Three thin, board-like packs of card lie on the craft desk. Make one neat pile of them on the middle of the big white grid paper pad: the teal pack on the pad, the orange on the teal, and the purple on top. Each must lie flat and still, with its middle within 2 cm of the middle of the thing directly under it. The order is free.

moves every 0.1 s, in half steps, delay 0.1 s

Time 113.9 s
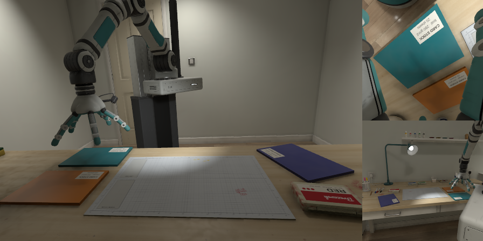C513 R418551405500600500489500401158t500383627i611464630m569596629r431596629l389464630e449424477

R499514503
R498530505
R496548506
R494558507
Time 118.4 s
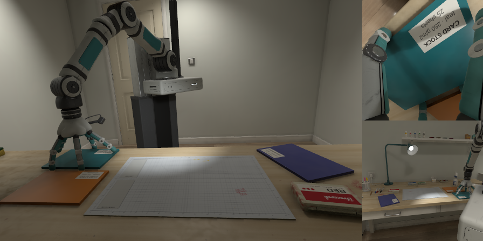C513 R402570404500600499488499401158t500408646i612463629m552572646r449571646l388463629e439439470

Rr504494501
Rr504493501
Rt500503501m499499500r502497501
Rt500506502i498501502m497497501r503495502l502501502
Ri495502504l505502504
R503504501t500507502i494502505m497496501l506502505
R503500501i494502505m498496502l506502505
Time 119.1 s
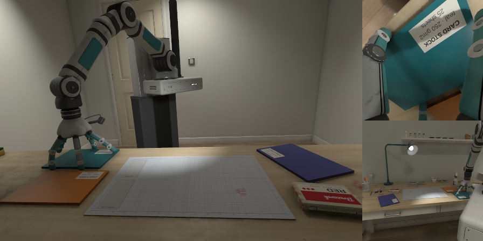C513 R402570404500600500488500401158t500409646i609465632m552572646r450570645l391465632e439439470

R501496502
R501494502i496501503m498496502r504494502l504501503
R501490502
R501484502
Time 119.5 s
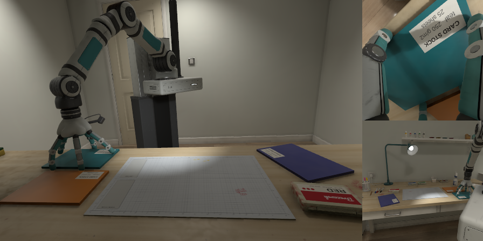C513 R402570404500600500488500401158t500410646i604466636m551571647r450570646l396466636e439438471

R503474501
R506466500
R516460496i499500501l501500501
R528458489
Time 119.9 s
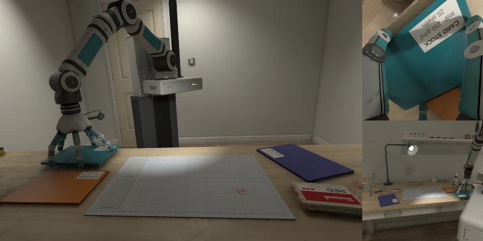C513 R403564404500600499489499401158t500410646i603466637m551571647r450570646l397466637e441434472

R544462481
R559468475
R575478466
R586486462
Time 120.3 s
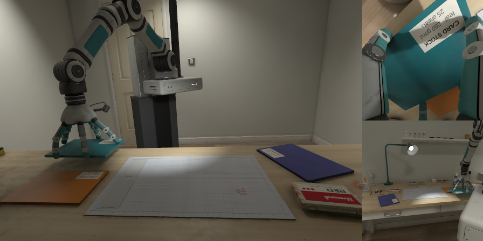C513 R414557399500600500488500401158t500410646i602466638m551571647r450570646l397466637e448431472

R592492460
R592496460500498500500
R592498460
R592498460
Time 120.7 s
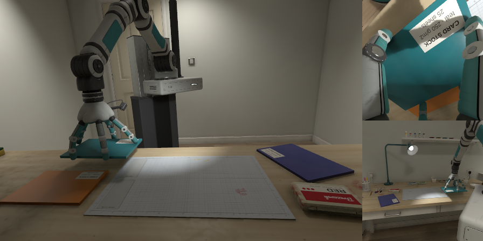C513 R434556389500600500489500401158t500410646i602467638m551571647r450570646l397466637e457432467

R592496460m500496501
R592496462
R592496460
R592496460
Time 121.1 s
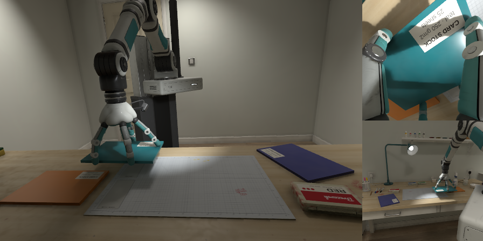C513 R455556380499600500489500401158t500410646i602467638m552571647r451570646l397466637e467436463

R592496460
R592498460
R592504460
R591510462
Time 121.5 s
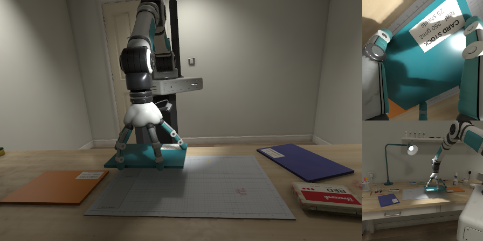C513 R475557370499600500489500401158t500410646i602467638m552571647r451570646l397466637e477444458

R581524466499498498500m498497501r501494502
R570534470
R555538476
R540532482
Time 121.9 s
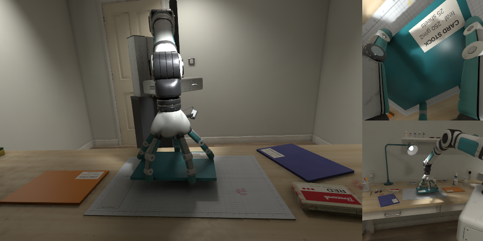C513 R492563363500600500490500400158t500410646i602467638m551571647r450569646l397466637e484457453

R522522491
R510512498
R503508501
R501506502
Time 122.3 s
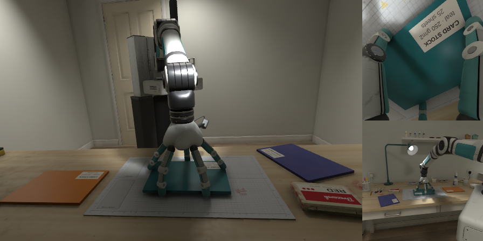C513 R497568360500600500490500400158t500410646i602467638m551571647r450569646l397466637e486462452

hold
hold
hold
R499498503t500504502m501499500r501496501
Rt500495498i503499498m506506497r495505498l498499498
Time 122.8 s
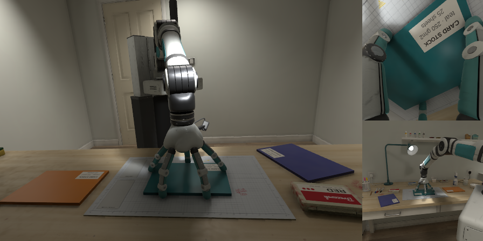C513 R497569360500600500490500400158t500409646i602466638m551571647r450569646l397466637e486462452

Rt500486492i507498495m512516490r488515492l494498495
Rt500484489i509497492m514519487r483522486l491497492
Rt500480485i507498493m513519485r485521485l492498493
Rt500486489i505499495
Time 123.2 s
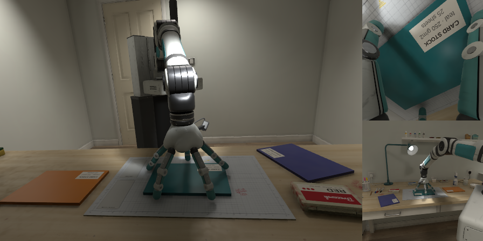C513 R497569360500600500490500400158t500392635i609464633m565589635r435589634l390464631e486462452

Ri506498494r496506494
Rt500497497
hold
R496492501496500500500t500499499
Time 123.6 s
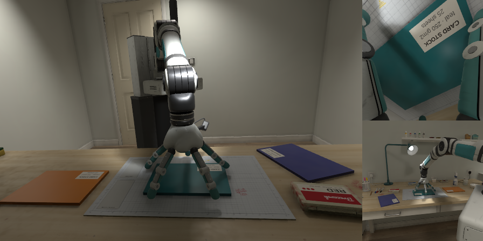C513 R497569360500600500490500400158t500384628i612464630m570595629r431595629l388464629e486463452

R490478502489500500500
R480456499478500498500
R469434497466500496500
R456416498458500497500
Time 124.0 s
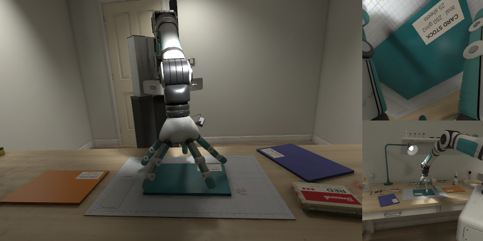C513 R493561359502599484490484402158t500383627i612463630m570595629r431595629l388464629e483447457

R443406497451500500500
R431406495447502501500
R425414495443502503500
R421428496444502505500
